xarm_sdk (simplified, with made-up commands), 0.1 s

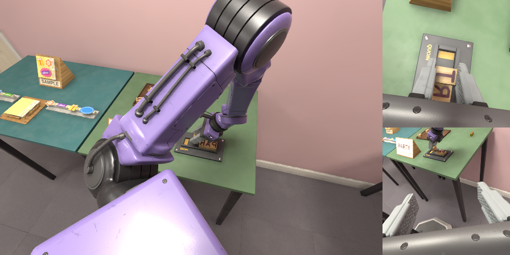R 335 -187 1110, 13 90 -43, 98 -17 -6, 94. L 337 395 906, -39 44 -81, 74 67 0, 33. Base. Head 56 52. Camera 92 62 1493, 35 51 -79, 83 -56 0
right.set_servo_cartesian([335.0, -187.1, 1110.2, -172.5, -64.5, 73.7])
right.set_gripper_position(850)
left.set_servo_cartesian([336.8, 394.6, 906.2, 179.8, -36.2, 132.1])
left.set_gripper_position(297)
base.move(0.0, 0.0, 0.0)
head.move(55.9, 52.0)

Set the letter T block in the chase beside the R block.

right.set_servo_cartesian([335.1, -187.4, 1110.1, -172.5, -64.6, 73.7])
left.set_servo_cartesian([336.9, 394.5, 896.2, 180.1, -36.2, 131.9])
left.set_gripper_position(225)
base.move(0.1, 0.0, 0.0)
head.move(55.8, 52.0)
